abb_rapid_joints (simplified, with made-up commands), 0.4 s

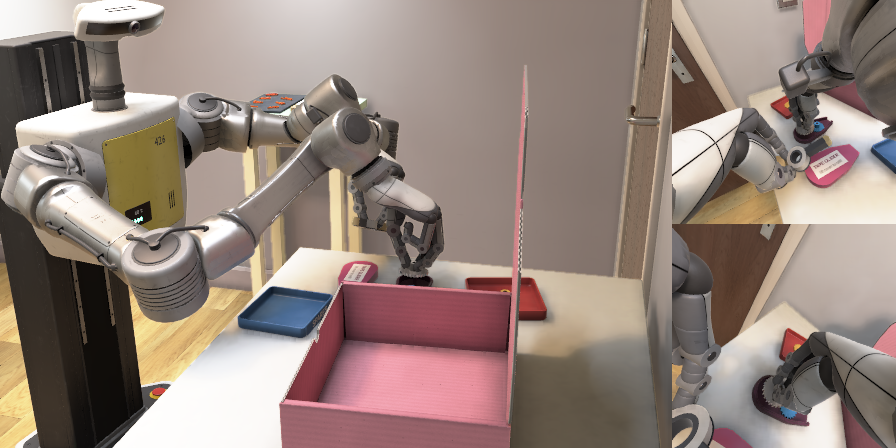R joints 73 38 -50 106 52 -92 60, 696 -51 48, 0 0 -100, 98 22 0, 4, tips 17 39 134, 26 58 136, 6 58 135, -11 46 61. L joints 69 44 -47 129 53 -92 99, 593 19 81, 2 -40 -92, -100 -5 0, 3, tips 16 -37 134, 18 -64 135, 7 -48 67, -11 -47 60. Torso joints 465. Base. Camera 1103 -1160 551, -41 84 -35, 90 43 -3
T_ROB_R: MoveAbsJ [72.6,37.9,-50.1,106.2,51.9,-91.8,59.7], v10, fine, tool0;
T_ROB_R: g_MoveTo 3.7;
T_ROB_R: Set_thumb [16.5,38.5,134.3];
T_ROB_R: Set_index [26.0,58.3,135.7];
T_ROB_R: Set_middle [6.0,58.4,134.8];
T_ROB_R: Set_ring [-11.2,46.2,60.5];
T_ROB_L: MoveAbsJ [69.3,44.2,-47.5,129.4,53.3,-92.2,99.1], v10, fine, tool0;
T_ROB_L: g_MoveTo 3.1;
T_ROB_L: Set_thumb [16.4,-37.1,133.8];
T_ROB_L: Set_index [17.5,-64.2,135.1];
T_ROB_L: Set_middle [7.1,-48.4,67.4];
T_ROB_L: Set_ring [-10.8,-46.8,60.4];
Set_torso [465.2];
Set_base [0.0,0.0,0.0];

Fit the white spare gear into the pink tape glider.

T_ROB_R: MoveAbsJ [69.1,38.9,-47.9,108.6,49.8,-87.6,61.4], v40, fine, tool0;
T_ROB_R: g_MoveTo 0.0;
T_ROB_R: Set_thumb [17.6,50.5,130.8];
T_ROB_R: Set_index [23.9,49.9,132.1];
T_ROB_R: Set_middle [6.7,55.3,133.7];
T_ROB_R: Set_ring [-11.2,46.3,60.5];
T_ROB_L: g_MoveTo 0.0;
T_ROB_L: Set_thumb [19.4,-52.1,128.8];
T_ROB_L: Set_index [19.9,-48.5,129.2];
T_ROB_L: Set_middle [7.1,-48.5,67.8];
T_ROB_L: Set_ring [-10.8,-46.1,60.5];
Set_base [-0.1,0.0,0.0];
